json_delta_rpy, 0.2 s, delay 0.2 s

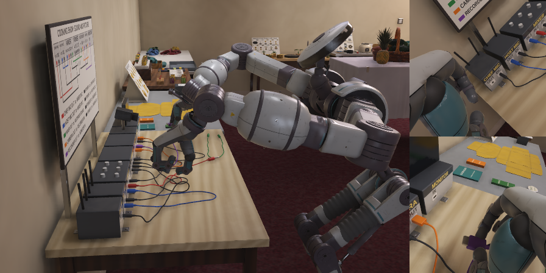R 772 -344 112, 34 1 -94, 3 -100 0, 4, tips 22 40 133, 28 72 136, 9 56 78. L 784 557 232, 0 0 -100, -93 37 0, 6, tips 24 -39 133, 26 -77 135, 9 -55 92. Base. Camera 793 1691 702, -8 -95 -30, -100 9 0

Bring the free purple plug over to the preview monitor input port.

{"right": {"position": {"x": 23.2, "y": -38.1, "z": -14.3}, "rotation": {"roll": -0.1, "pitch": -0.9, "yaw": -0.6}, "grip": 0.00}}
